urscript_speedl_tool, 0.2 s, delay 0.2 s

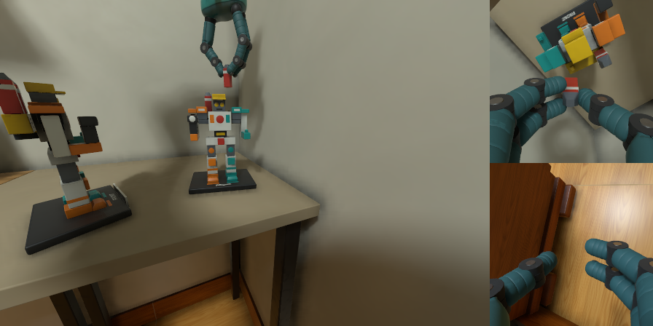R 171 662 -373, -17 78 -60, -57 42 71, 25, tips 0 -22 145, 12 21 147, -12 21 147. L -37 -90 387, 3 100 2, -95 2 32, 8, tips 0 13 145, 12 -13 146, -12 -11 146. Base. Head 16 17. Camera 937, 0 29 96, 100 0 0

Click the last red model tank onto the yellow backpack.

speedl(in_tool([0.000, 0.000, 0.000, 0.00, 0.00, 0.00]), a=5) # right
rq_move(203) # right
set_thumb([0.000, 0.000, 0.000]) # right
set_index([0.000, 0.000, 0.000]) # right
set_middle([0.000, 0.000, 0.000]) # right
speedl(in_tool([0.005, 0.003, 0.092, 0.03, 0.02, -0.62]), a=5) # left
rq_move(255) # left
set_thumb([0.000, 0.000, 0.000]) # left
set_index([0.000, 0.000, 0.000]) # left
set_middle([0.000, 0.000, 0.000]) # left
set_base([0.000, 0.000, 0.00])
set_head([0.00, 0.00])
